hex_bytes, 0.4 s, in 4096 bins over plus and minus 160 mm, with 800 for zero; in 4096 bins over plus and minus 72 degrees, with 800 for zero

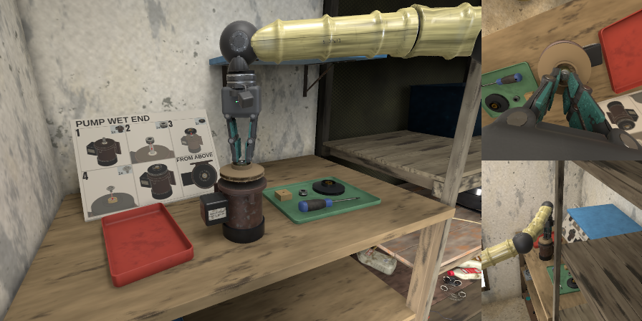R 1 162 585, 0 100 0, -98 0 19, 17. Camera 365, -1 30 95, 100 3 0

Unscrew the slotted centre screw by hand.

8347837FC7FB805CD7D94
